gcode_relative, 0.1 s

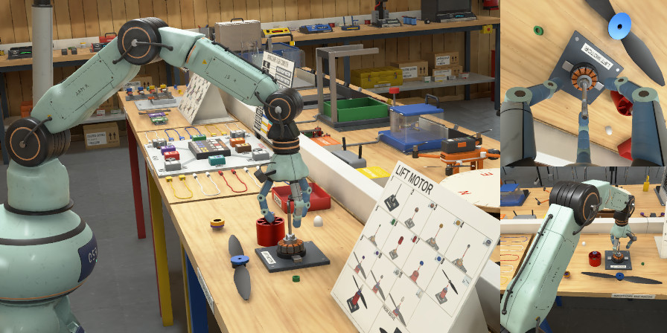R 577 -146 101, 0 0 -100, -34 94 0, 70, tips 0 -43 146, 37 22 147, -38 22 146. Base. Camera 602 -1868 662, -6 97 -25, 100 5 -6

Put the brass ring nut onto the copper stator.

G91 G1 X-1.2 Y0.8 Z20.8 A0.0 B0.1 C0.2 S70.4
